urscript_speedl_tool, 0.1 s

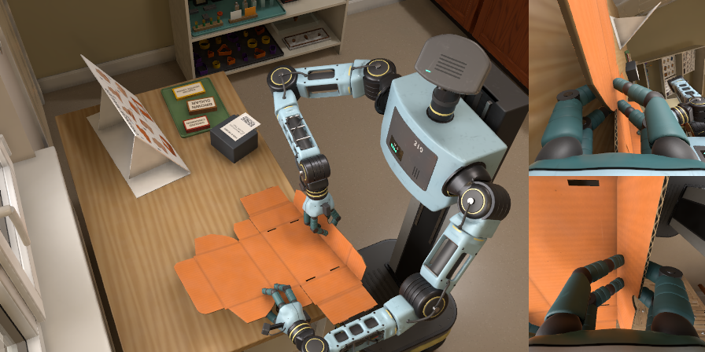R 182 1412 958, 14 96 -24, 87 -1 49, 0, tips 19 3 127, 19 17 128, -19 17 128, -19 4 126. L 36 1394 749, -47 19 86, 20 -93 32, 0, tips 18 2 129, 19 -14 130, -19 -7 131, -19 7 131. Base. Camera 1477, 1 77 63, 100 -1 0

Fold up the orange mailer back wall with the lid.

speedl(in_tool([-0.028, -0.047, 0.037, 0.03, 0.26, 0.03]), a=5) # right
rq_move(255) # right
set_thumb([0.000, 0.000, 0.000]) # right
set_index([0.000, 0.000, 0.000]) # right
set_middle([0.000, 0.000, 0.000]) # right
set_ring([0.000, 0.000, 0.000]) # right
speedl(in_tool([0.011, 0.023, -0.035, -0.15, 0.13, 1.14]), a=5) # left
rq_move(255) # left
set_thumb([0.000, -0.027, -0.015]) # left
set_index([0.000, 0.041, -0.029]) # left
set_middle([0.000, 0.034, -0.034]) # left
set_ring([0.000, -0.035, -0.038]) # left
set_base([0.000, 0.000, 0.00])
